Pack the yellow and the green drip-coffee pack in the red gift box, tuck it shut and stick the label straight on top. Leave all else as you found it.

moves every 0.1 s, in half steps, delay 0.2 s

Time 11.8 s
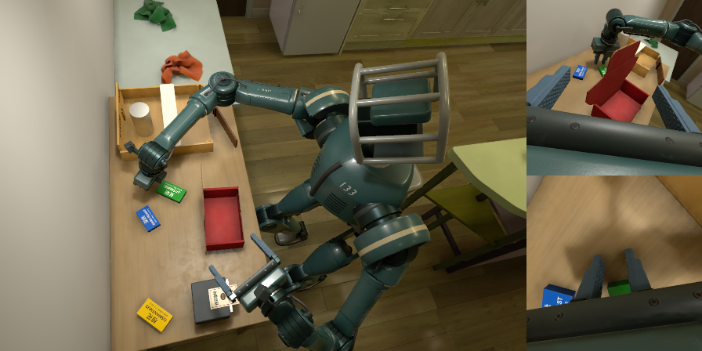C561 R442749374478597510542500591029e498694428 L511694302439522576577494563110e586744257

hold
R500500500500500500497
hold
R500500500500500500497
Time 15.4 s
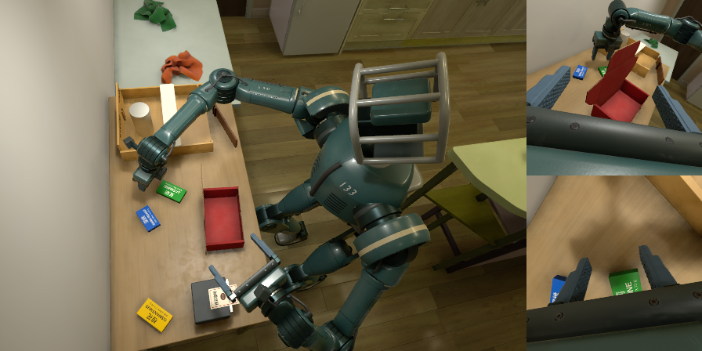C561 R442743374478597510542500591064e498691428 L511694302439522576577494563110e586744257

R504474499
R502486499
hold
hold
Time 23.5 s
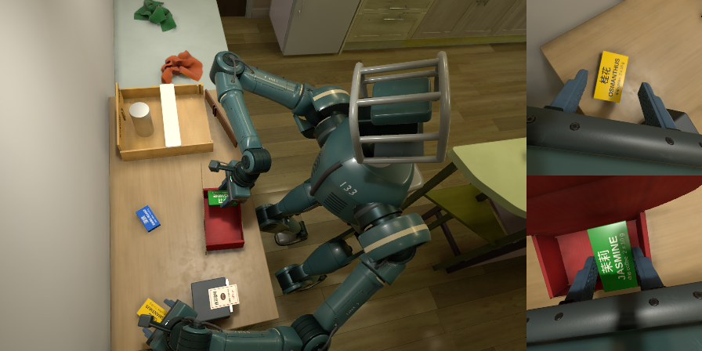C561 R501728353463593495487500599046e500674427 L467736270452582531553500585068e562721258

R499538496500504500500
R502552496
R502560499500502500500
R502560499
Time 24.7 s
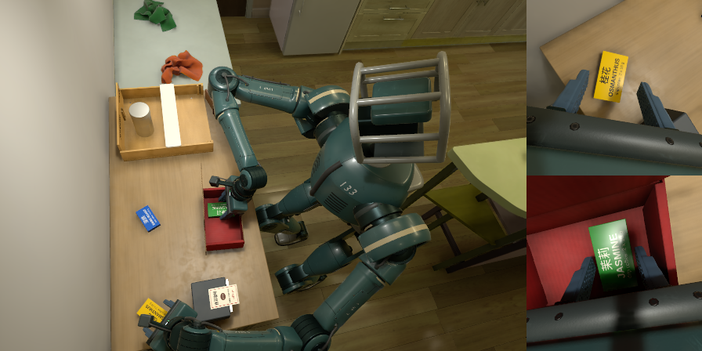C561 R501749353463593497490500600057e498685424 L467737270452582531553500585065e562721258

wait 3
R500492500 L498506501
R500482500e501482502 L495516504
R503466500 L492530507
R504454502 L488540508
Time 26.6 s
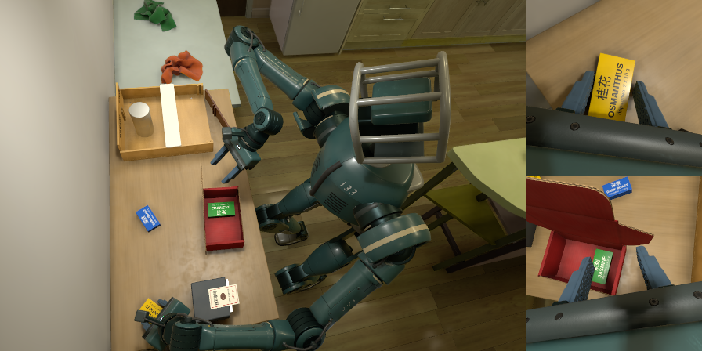C561 R497710367445577468447497584057e510671453 L462751274452582531554500584053e561725262

R477500589490454506500 L502500499500500500497
R478502582488458508500
R483502563489468509500 L500500500500500500497
R487502540492480507500
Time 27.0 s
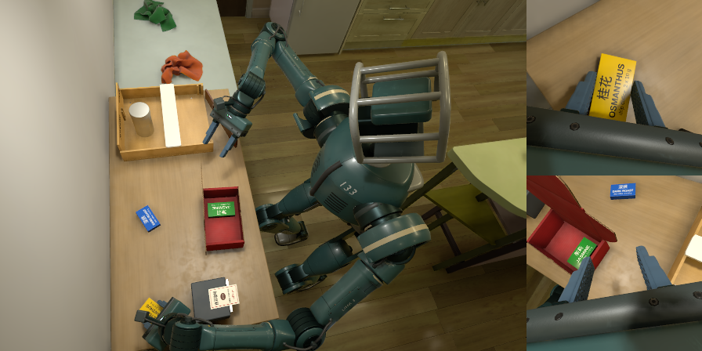C561 R493709386457571445421501562057e536687482 L462751274452582531554500584047e561725262

R494502518497490503500 L500500500500500500497
L500500500500500500497
L500500500500500500497
hold
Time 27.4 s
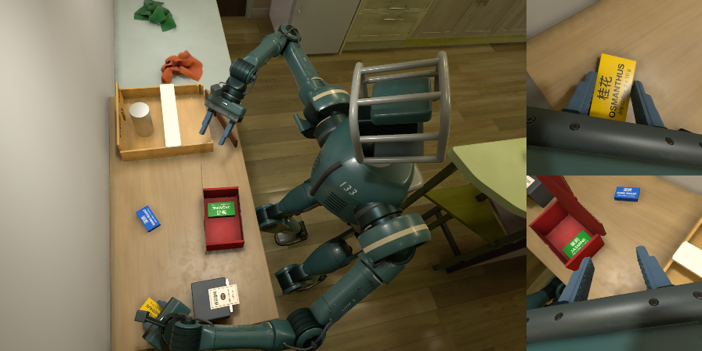C561 R491709393463567436414500551057e550692489 L462751274452582531554500584046e561725262

L500500500500500500497
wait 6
L500490500
L501476502501498502500
L510450505502496506500e506500492
L521428509505494509500e517504486
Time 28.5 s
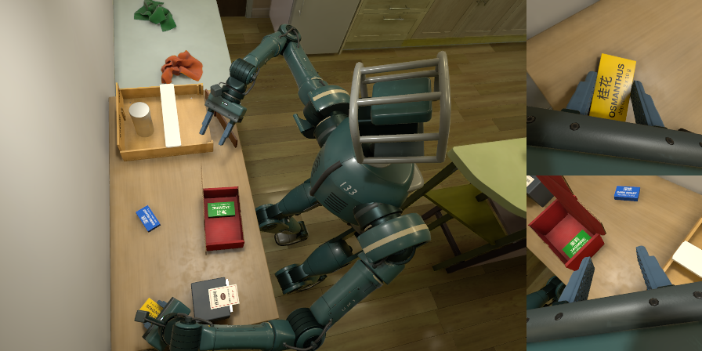C561 R491710393463567436414500551057e549692489 L462751274452582531554500584046e561725262

L536410514506492513500e527506476
L553406518506490513500e536510471
L569410525506488513500
L579420530506488510500
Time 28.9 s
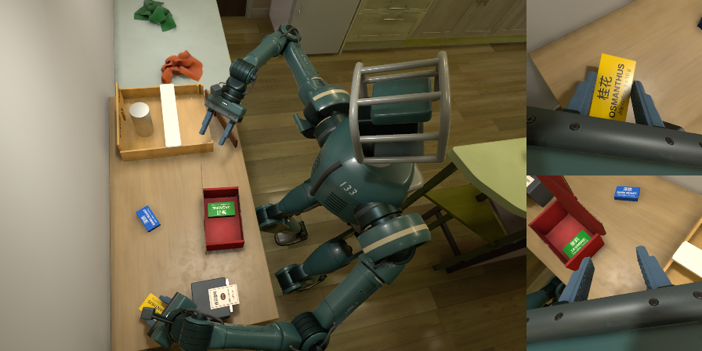C561 R491710393463567436414500551057e549692489 L466736275445578531551501586046e564725259

R502500499 L587430533505490506500
L593438534505490506500
L593446534505490506500
L587452533505490506500e529506485
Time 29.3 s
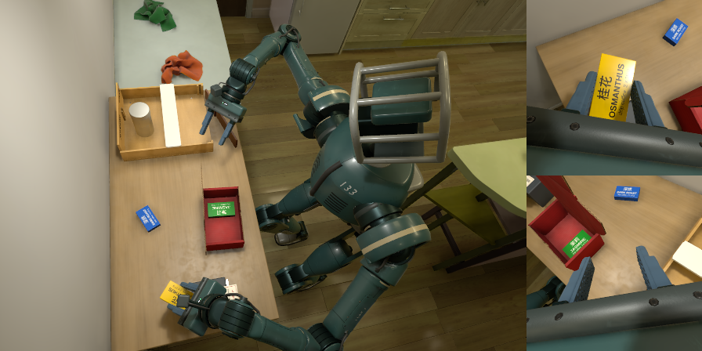C561 R491710393463567436414500551057e549692489 L482719281437572529543501590046e573727252

L569464528504492505500e519506491
L544478517503494503500
L521490509
L507496502
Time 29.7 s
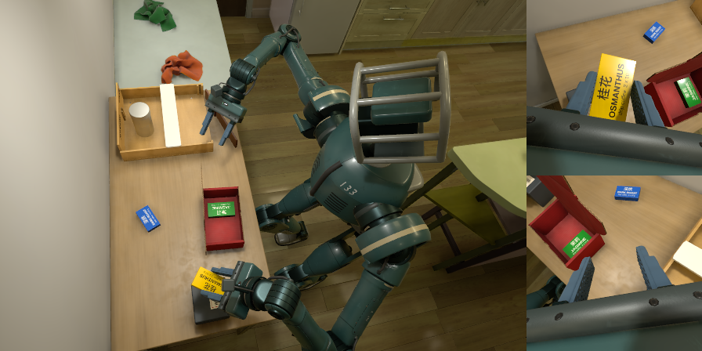C561 R491710393463567436414500551057e549692489 L499709287432568526536501593046e580729249

hold
hold
B499501499
B491504490
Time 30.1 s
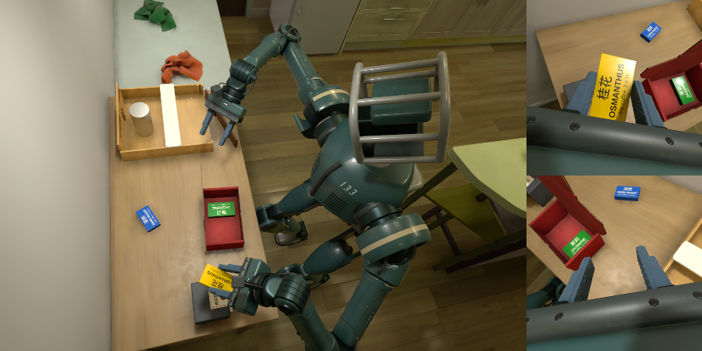C561 R491710393463567436414500551057e549692489 L503707288431567525535500594046e580728248

L500500500501500502500 B478511475
B464519459
B456524449
B454525447
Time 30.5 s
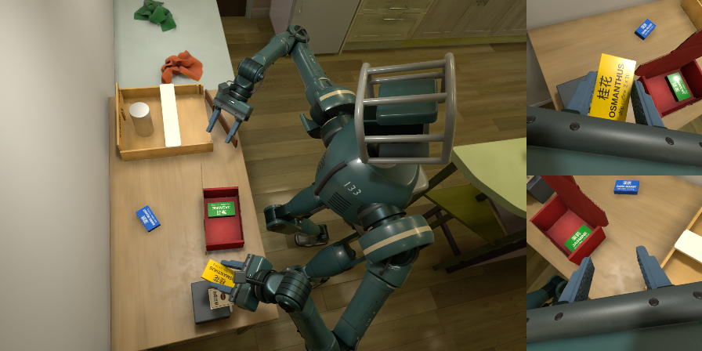C561 R499710397460567438416501555057e558692490 L505707293432567529539500592046e581729249

B459522453
B470516465
B486507483
hold
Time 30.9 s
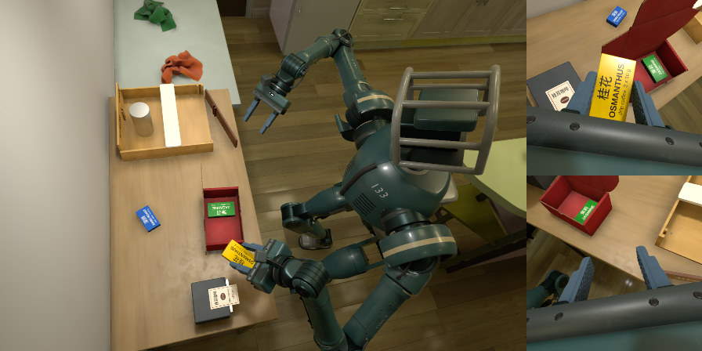C561 R526709409451567444425500566057e597692492 L517707304436567539552500585046e585729250

hold
hold
hold
hold
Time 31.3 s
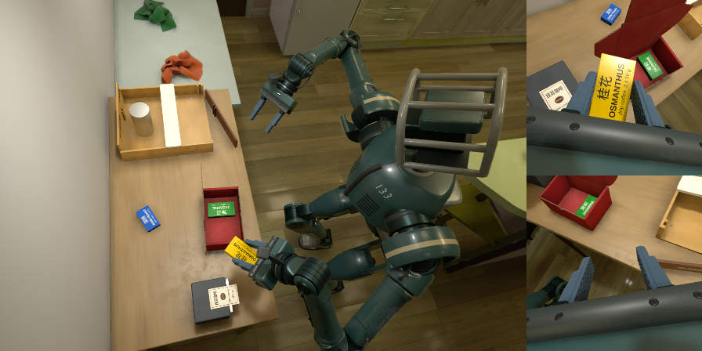C561 R528710410450567445426500568057e605692492 L517707306437567540553500585046e585729250

L496504514499492498500
L492510533498484494500
L483520560498472491500
L476528579496460490500e438472548
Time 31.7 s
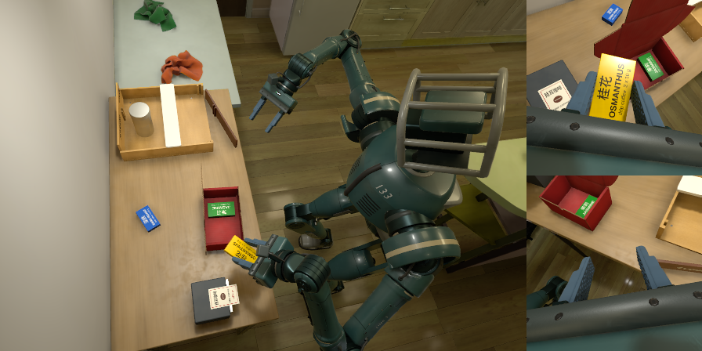C561 R528710410450567445426500568057e605692492 L517708307436568537550500587046e584729251

L472536587497454487500e431450549
L467542581497452484500e431440552
L464550565497454476500e438442559
L467552547498460470500e449446557
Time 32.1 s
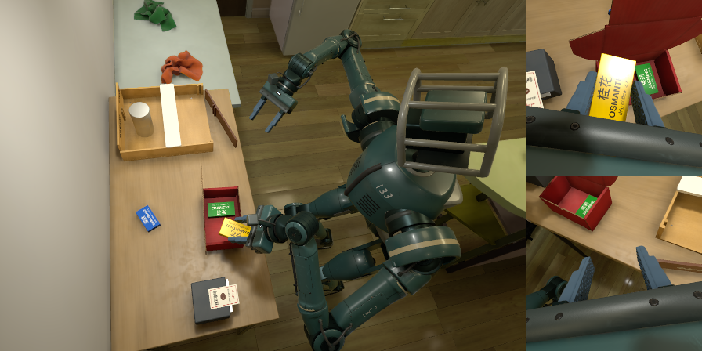C561 R528710410450567445426500568057e605692492 L512714324435574516523499597046e572723260

L475552529499466469500e464454541
L483552514499472472500e475460529
L490540506501482480500e488476513
L496526501501492489500e495488504
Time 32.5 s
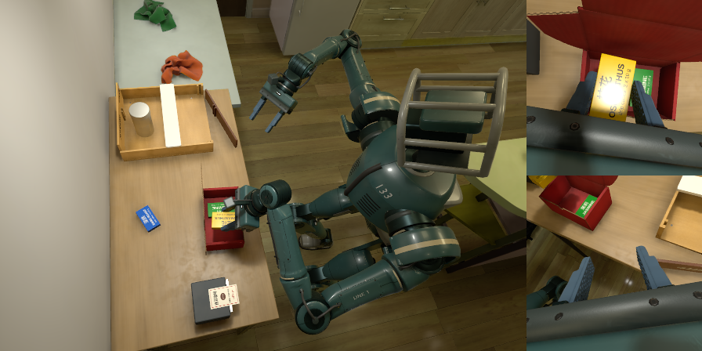C561 R528710410450567445426500568057e605692492 L505725333450586497494500600046e561712272

L499512498
hold
hold
L500508500
